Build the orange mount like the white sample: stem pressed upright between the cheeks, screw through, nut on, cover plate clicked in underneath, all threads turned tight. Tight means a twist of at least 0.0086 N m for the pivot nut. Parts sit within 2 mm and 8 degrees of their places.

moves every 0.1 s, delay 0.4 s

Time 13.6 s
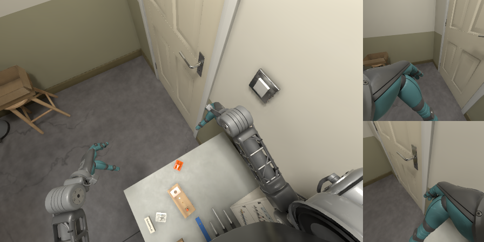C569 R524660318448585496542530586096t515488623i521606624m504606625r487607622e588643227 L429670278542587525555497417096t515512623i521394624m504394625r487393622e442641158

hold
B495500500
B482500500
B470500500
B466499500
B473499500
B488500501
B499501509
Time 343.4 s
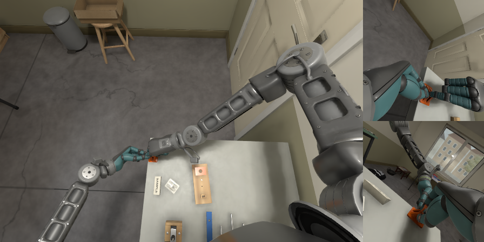C568 R470674284463593495408463488003t517534624i516558625m507545563r490543556e577586319 L462679281599515496505445417000t514460625i517452625m506456573r490459565e403624180

L504502498537500497500m500500499r500499500
L504501499538499496500t499497499i499499500m500500499
L504502499538499496500m500500501r500500501
L503502499531499497500m500500502r500501502
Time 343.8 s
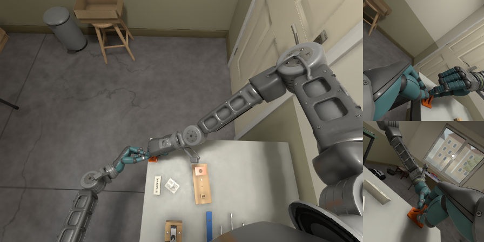C568 R470674284463593495408463488003t516534624i516558625m507545563r490543556e577586319 L461679281599512502504487401000t515461626i517451625m506456571r490460563e416634175

L499502500518499498500m500500502
L497502500498499500500t499496499m500500502r500500501e495499499
L496501500475500502500r500500501
L496501498459500503500
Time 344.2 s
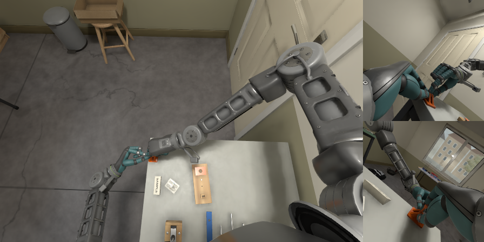C568 R470674284463593495408463488003t516534624i516558625m507545563r490543556e577586319 L461679281600505507504539408000t515460625i517450625m506456571r490459564e431642183

L499500498452499504500
L500499500452499504500e451472481
L500499501455499503500
L500500501459499503500
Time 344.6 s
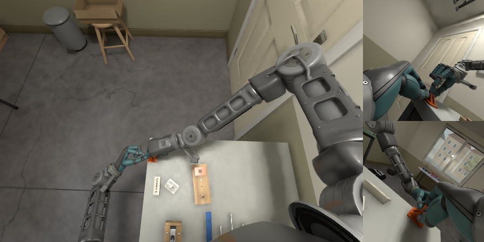C568 R470674284463593495408463488003t517534624i516558625m507545563r490543556e577587319 L461679281600505506504537407000t515461626i517450625m506456574r490460565e430641184

L501500500465500502500
L502500500474500502500
L505500500486500501500i500499500
Rt502517495 L507500499497500500500t500496499e497497503
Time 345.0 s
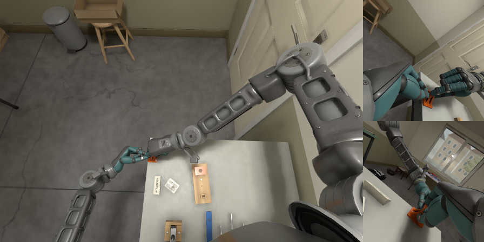C568 R470674284463593495408462488003t517534624i516558625m507545563r490543556e577587319 L460679281599514500504471404000t514461626i517450625m506456574r490460566e411631176

L506500499511500499500t501493498i501505498m500500499r500500499e507507493
L505500499523500498500m500500497r500500498e518517485
L504501499530500497500t502493498r500500497e528524483
L504501499532499497500t501496499i499496501
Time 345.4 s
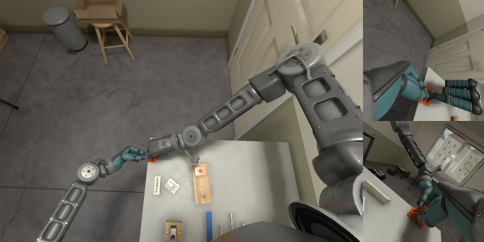C568 R470674284463593495408462488003t517534624i516558625m507545563r490543556e577587319 L461679281599516495506438422000t514461626i517450625m506456574r490460566e401623181

L504501499534499497500t502491498i500502499
L504502498535500496500m500500499
L504502499536499496500
L504502499537499497500t501494498i499497501m500500501r500500501
